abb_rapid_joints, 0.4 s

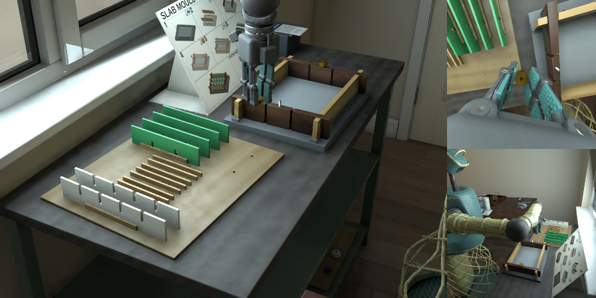R joints 97 28 82 109 94 83 -53, 662 30 142, 0 1 -100, -73 -68 0, 24. Torso joints 590. Camera 451 1269 754, 20 -83 -52, -97 -23 0
MoveAbsJ [96.6,28.0,81.8,108.6,94.2,83.0,-53.2], vmax, fine, tool0;
g_MoveTo 24.5;
Set_torso [589.8];

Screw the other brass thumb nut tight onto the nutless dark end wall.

MoveAbsJ [96.2,32.7,82.2,113.5,93.4,83.8,-94.3], vmax, fine, tool0;
g_MoveTo 14.9;
